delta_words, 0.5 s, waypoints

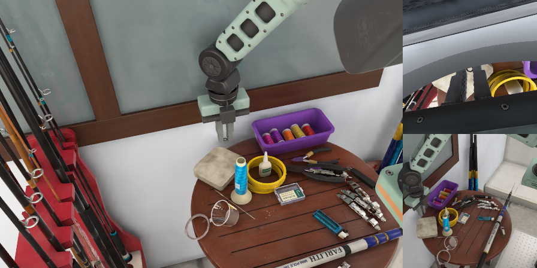R 10 643 695, 0 100 0, 98 0 22, 11. Camera 713, -5 67 74, 100 7 0

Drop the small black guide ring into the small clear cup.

R left 27 up 12 near 157 tipaway 1 close 3
